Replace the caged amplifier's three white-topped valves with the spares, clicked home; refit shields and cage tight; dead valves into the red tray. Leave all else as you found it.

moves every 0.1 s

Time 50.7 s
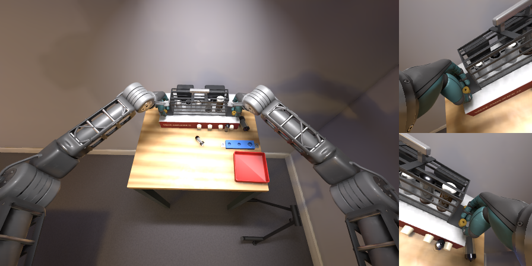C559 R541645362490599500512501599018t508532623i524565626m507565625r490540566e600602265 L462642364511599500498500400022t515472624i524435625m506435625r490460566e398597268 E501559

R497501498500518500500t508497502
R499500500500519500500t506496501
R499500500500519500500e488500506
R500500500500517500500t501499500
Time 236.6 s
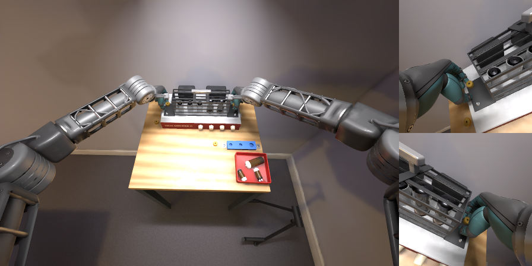C559 R540644371489599500504500600027t516529624i524567625m507574627r490540566e594565276 L461642374510599501499501400026t515472625i524426626m506435625r490460566e403584274 E501559

R521505494m499487496 L522500503i501511499
R519506493i499495499m500488496 L514502516i499511498
R514505502i498489499 L506502519m501505499
R502503520i498485498m500502501 L496501510i500499500
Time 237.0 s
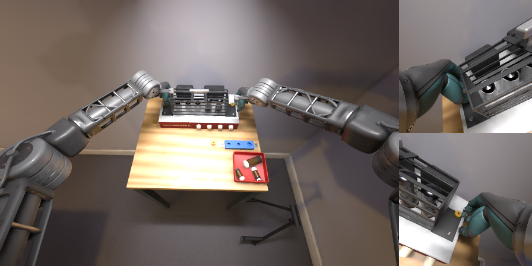C559 R546645373490600500504501600021t515528625i524566626m506561623r490540566e596566275 L465643380511599500498500400020t515472625i524438624m506435625r490460566e410585278 E501559

R490500525m500504502 L487500502i500497501
R485499514i500500499 L485501502m500499500
R488499503i500503501 L486502503m500499500
R487498502i500503501 L488501505t496494498i500499500
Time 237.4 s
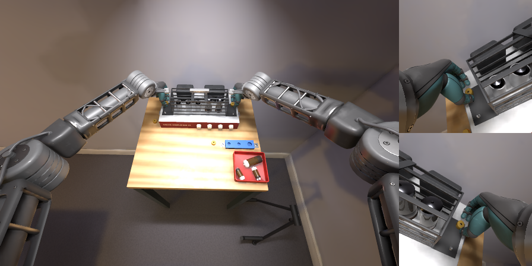C559 R542645378490600499504501600023t511527625i524565625m506565625r490540566e589569278 L460644380511599500498500400027t518477626i524435626m506434625r490460566e408585277 E501559

R486498504t504501500 L487500497t496493498
R487498505t506504500 L488500481t496491498
R491498496t508508499 L494500475t499495499
R496499480t506511498e514486495 L504499485t501500500
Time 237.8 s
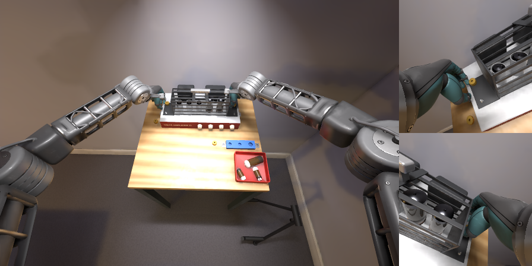C559 R537644377490599499504501600023t516527625i523565626m506565625r490540566e587569279 L456643373511599501498501400021t513469624i524432626m506434625r490460566e401585273 E501559

R504500475t502505499 L514499496t502502501e504495504
R511501484t499500500 L520499499i500503499e509495506
R515504492t498498500 L523498498i501503499e510499505
R520504495m499490497 L526499497i501504499
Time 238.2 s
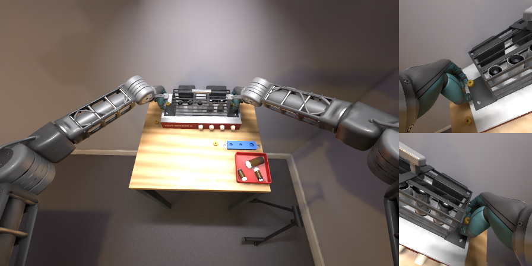C559 R540644371489599500504500600026t516529624i524566626m507575628r490540566e594565276 L460643374510599501499501400026t515472625i523426626m506434625r490460566e402584274 E501559

R522505495t499499500m499487496 L525500503i502509499
R520506493m499487496 L514502516i501512498
R513505501i498490498m499493498 L506502519i500507499m501505499
R502503519i498486497m500501500 L496501511i500499500
